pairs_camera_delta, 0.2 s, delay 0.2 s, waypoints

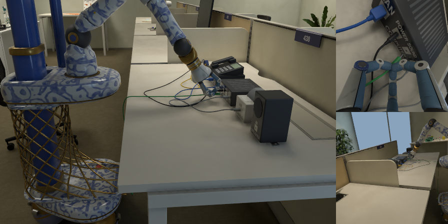R 203 -80 1304, 57 75 33, 44 6 -90, 1, tips 0 -9 133, 5 3 130, -7 7 134. Base. Camera 1195, 0 -93 -37

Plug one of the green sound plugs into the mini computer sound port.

position x=+7 y=-4 z=+2 rotation rx=+0.0 ry=+1.4 rz=+0.6 grip=-1 thumb thumb_x=+0 thumb_y=+8 thumb_z=-6 index index_x=-6 index_y=-3 index_z=-4 middle middle_x=+11 middle_y=-9 middle_z=-9 | base forward=+0 left=+0 turn_left=+0.0
